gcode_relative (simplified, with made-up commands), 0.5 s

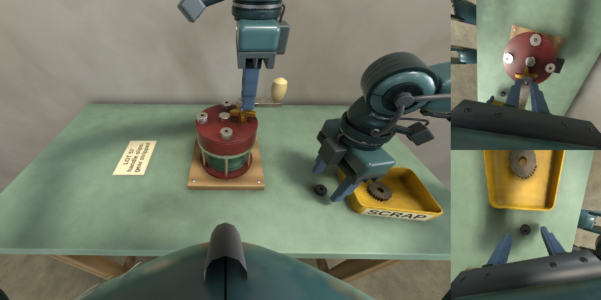R 327 -210 42, 0 0 -100, -99 -17 0, 60. L 406 -40 187, 0 0 -100, 100 -2 0, 21. Base. Head 0 46. Camera 110 0 357, 70 0 -72, 0 -100 0

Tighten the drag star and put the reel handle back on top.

T1 G91 G1 X1.3 Y1.0 Z-13.6 A0.0 B0.0 C0.0 S33.7
T2 G91 G1 X-0.3 Y-0.1 Z-5.6 A0.0 B0.0 C0.0 S0.0
